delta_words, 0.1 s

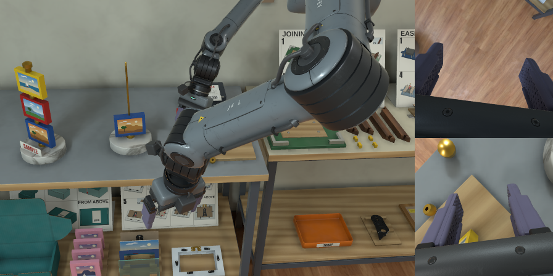R -35 853 1270, -28 90 -32, -87 -10 48, 56. L -52 710 741, -18 94 29, 85 0 52, 94. Base. Camera 953, 2 57 82, 100 -4 0

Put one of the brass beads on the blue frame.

R right 35 down 13 near 19 tipaway 5 ccw 13 tipright 4 L right 0 B500500500
